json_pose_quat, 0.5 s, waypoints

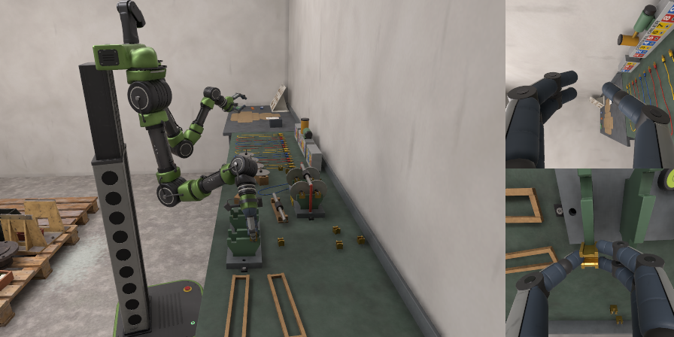R 373 -540 971, 10 -5 -99, 23 97 -3, 14, tips 0 -16 144, 12 16 146, -12 15 146. L 604 463 1258, 91 42 -2, -2 -1 -100, 30, tips 0 24 145, 12 -23 146, -12 -23 146. Base. Camera 102 -1550 1600, 25 90 -35, 96 -27 -2
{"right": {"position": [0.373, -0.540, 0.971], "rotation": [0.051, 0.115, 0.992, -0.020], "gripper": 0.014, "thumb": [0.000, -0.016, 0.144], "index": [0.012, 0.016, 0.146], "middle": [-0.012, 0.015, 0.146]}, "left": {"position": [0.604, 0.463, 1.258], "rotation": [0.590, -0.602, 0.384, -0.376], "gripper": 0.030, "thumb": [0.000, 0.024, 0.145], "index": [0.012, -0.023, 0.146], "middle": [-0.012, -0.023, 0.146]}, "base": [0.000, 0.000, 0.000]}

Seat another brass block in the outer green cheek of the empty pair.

{"right": {"position": [0.373, -0.540, 0.961], "rotation": [0.051, 0.115, 0.992, -0.021], "gripper": 0.000, "thumb": [0.000, -0.006, 0.140], "index": [0.012, 0.006, 0.142], "middle": [-0.012, 0.007, 0.142]}}
